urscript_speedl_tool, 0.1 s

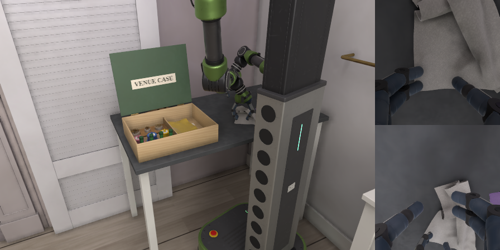R 243 612 1536, 0 100 -1, 96 0 29, 40, tips 0 -29 145, 12 28 146, -12 28 146. L 273 685 1379, 0 100 0, 95 0 -30, 40, tips 0 29 146, 12 -28 146, -12 -28 146. Base. Camera 715, -2 46 89, 100 4 0

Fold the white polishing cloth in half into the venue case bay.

speedl(in_tool([0.000, 0.000, 0.000, 0.00, 0.00, 0.00]), a=5) # right
rq_move(175) # right
set_thumb([0.000, 0.000, 0.000]) # right
set_index([0.000, 0.000, 0.000]) # right
set_middle([0.000, 0.000, 0.000]) # right
speedl(in_tool([-0.004, -0.004, 0.032, 0.00, 0.00, 0.00]), a=5) # left
rq_move(174) # left
set_thumb([0.000, 0.000, 0.000]) # left
set_index([0.000, 0.000, 0.000]) # left
set_middle([0.000, 0.000, 0.000]) # left
set_base([0.000, 0.000, 0.00])
